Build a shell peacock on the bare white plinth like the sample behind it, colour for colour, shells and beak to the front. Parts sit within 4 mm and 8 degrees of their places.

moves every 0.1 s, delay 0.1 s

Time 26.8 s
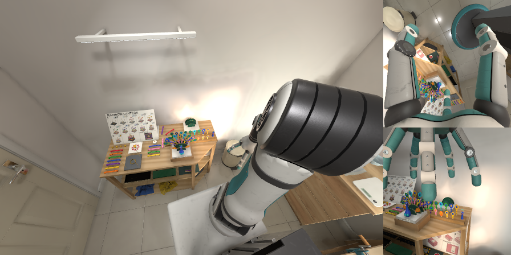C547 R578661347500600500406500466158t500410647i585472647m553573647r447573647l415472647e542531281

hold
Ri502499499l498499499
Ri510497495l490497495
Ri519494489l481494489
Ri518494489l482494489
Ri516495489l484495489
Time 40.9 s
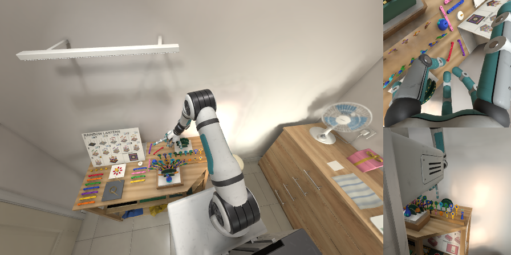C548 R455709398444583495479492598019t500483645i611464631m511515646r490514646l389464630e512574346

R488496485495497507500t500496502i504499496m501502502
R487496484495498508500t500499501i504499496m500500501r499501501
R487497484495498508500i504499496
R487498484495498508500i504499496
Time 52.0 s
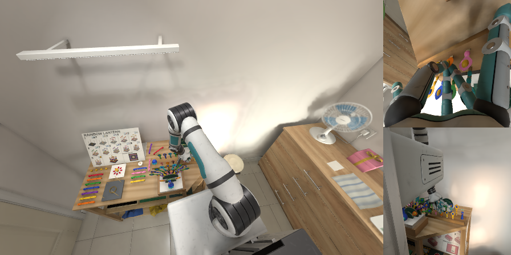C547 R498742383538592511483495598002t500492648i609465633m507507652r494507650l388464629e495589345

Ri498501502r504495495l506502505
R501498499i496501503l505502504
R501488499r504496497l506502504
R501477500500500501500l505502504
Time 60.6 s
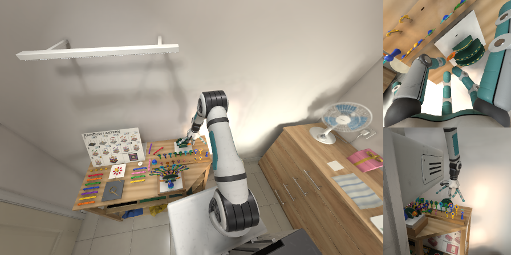C548 R501721413490599507484492598022t500481646i612464629m511515647r489516647l388463630e520576350

R493490484501501482500
R493492483501501482500
R494494483501501483500
R495495484502500484500
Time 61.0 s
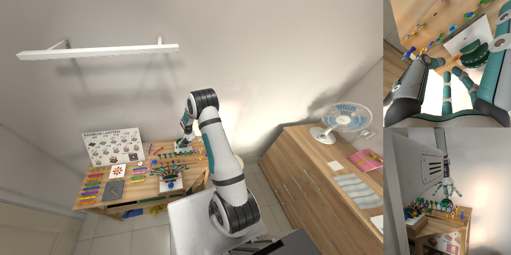C548 R499718407512599508484494598022t500481646i612464629m511515647r489516647l388463630e513573346

R497497485502500486500
R498500487501501488500
R499503488501501489500
R500507489501500490500
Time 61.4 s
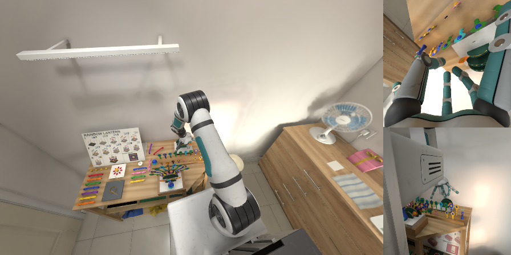C547 R498716402532594511483495598022t500481646i612464629m511515647r489516647l388463630e505574343

R502511490501500490500
R503514492500501490500
R504516495500501490500
R505515497501500491500
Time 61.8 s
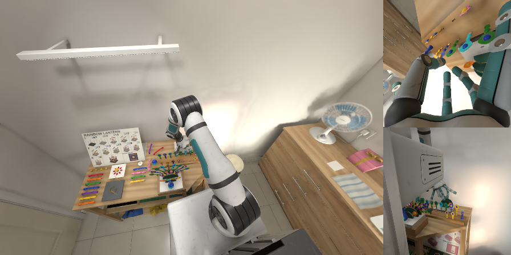C547 R499722397548587511483496598022t500481646i612464629m511515647r489516647l388463630e497582344

R504509499
hold
R501499500500500500500
hold
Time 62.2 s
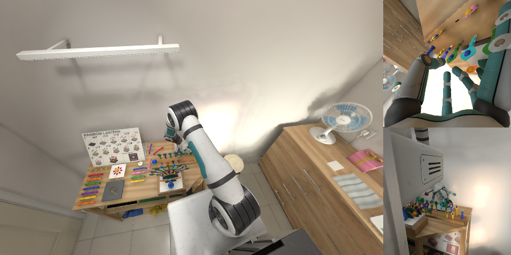C548 R500725397553584512483496598022t500481646i612464629m511515647r489516647l388463630e495586344

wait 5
R502499499
hold
hold
hold
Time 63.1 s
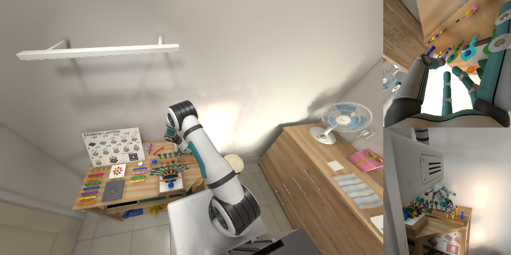C548 R500725397553584512483497598022t500481646i612464629m511515647r489516647l388463630e495586344

R502505499
R503510499501500500500
R503512499
R502510500
R501506500
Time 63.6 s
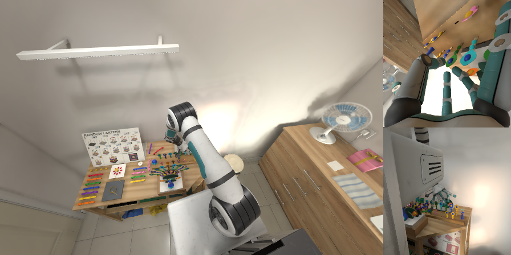C548 R500729397553584513483496598022t500481646i612464629m511515647r489516647l388463630e495588345

hold
R501499499
Rt500501500m499499500r501498500
Rt500505500m497496500r503496500
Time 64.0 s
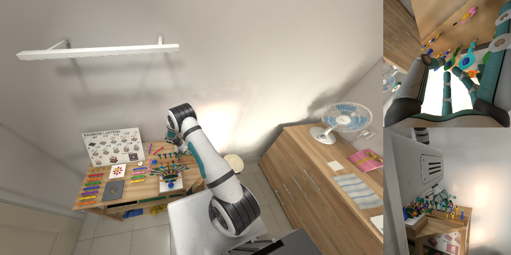C548 R500730397553584513483496598022t500481646i612464629m511515647r489516647l388463630e495590346

Rr503496500
Rt500505500m497496500r503495500
Rt500505500m497496500r503495500
Rt500505500m497496500r504495500
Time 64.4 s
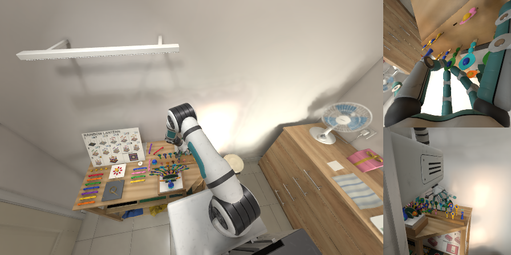C548 R500730397553584513483496598013t500486646i612464629m509512647r491512647l388463630e495590346

Rt500505500m497495499r504495499
Rt500505500m496495499r505494501
Rm495495501
Rt500502498m497498498r504496498
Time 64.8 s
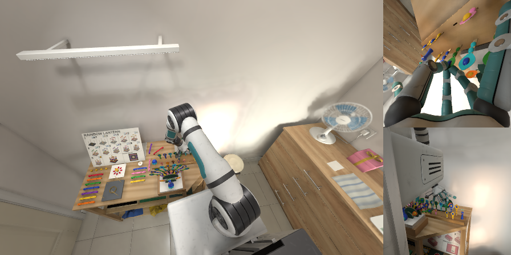C548 R500730397553584513483496598003t500491647i612464629m507508647r494507649l388463630e495590346

Rt500504497i495501504m497497496r504496494l503501502
Ri494502505m497497495l505502504
Ri494502505l505502504
R501497499i494502504l506502505
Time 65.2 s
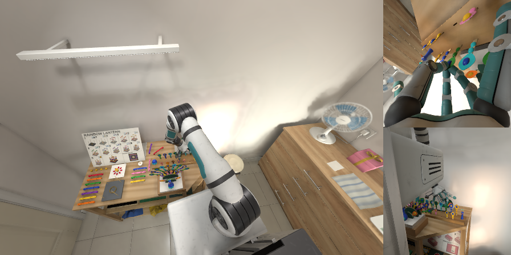C548 R500730397553584513483496598002t500492647i609465632m507507647r494507648l391464632e495590346

R501489499i495502504l506502504
R502479500500500501500i495501503l506502504
R506470505499500506500i497501503l505502504
R510467512498500511500i496501503
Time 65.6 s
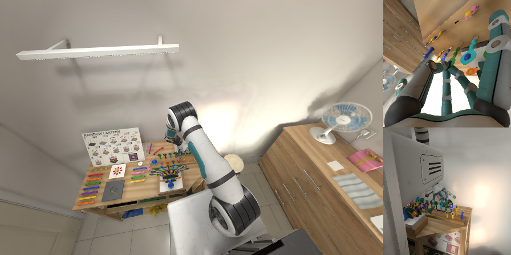C548 R500726397553584513483496598002t500492647i603467637m506507647r493507647l398467637e496586344

R515469519498500515500
R517473522497500517500
R518479524497501517500
R518486524497500517500
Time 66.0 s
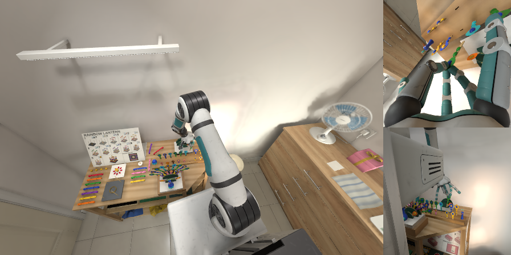C547 R505714404535593510483496599002t500492647i599468640m506507647r493507647l400468640e508573344

R518492524497500518500
R518496524497500518500
R518501523497500518500
R517506523497500518500
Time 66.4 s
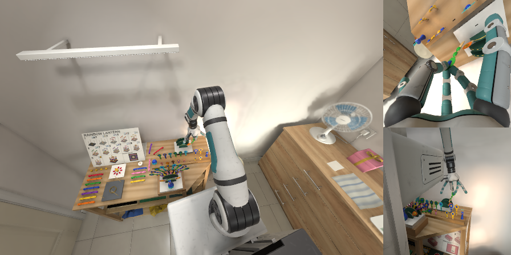C548 R511710415511599505485497599002t500492647i599468640m506507647r493507647l401468640e521571347

R516510522497499518500
R515512520498499518500
R514515519498500518500
R513518519498500518500
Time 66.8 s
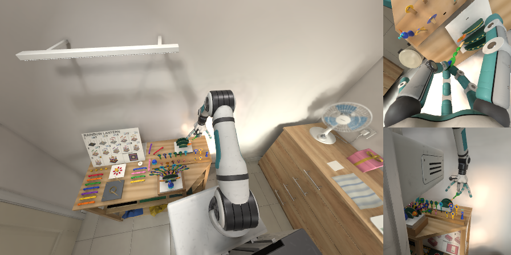C548 R516714424485599500485498599002t500492647i599468640m506507647r493507647l401468640e532579353

R512521518498500518500
R511523517498500517500
R510525515498500516500
R508525514498500515500
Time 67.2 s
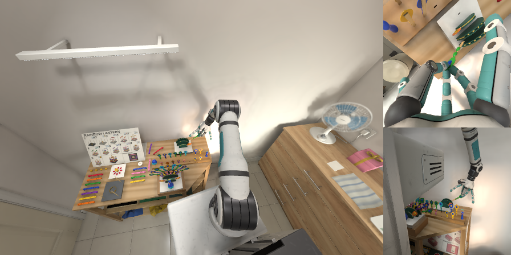C548 R521723432461592496486499599002t500492647i599468640m506507647r493507647l401468640e542596360

R506523511498500512500
R504521509499500510500
R501518506500500507500
R500515504500500505500
